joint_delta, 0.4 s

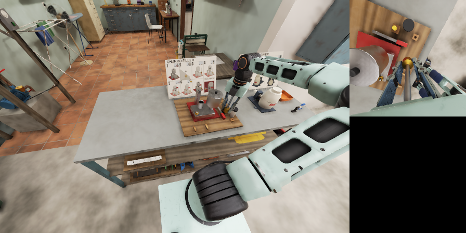R joints -94 -56 -99 100 -58 77 -120, 432 -289 153, 1 -1 -100, -80 -60 0, 31. Torso joints 343. Base. Camera -4 120 656, 64 -12 -75, -19 -98 0

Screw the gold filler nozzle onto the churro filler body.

R463473553581471508308488 B500500500
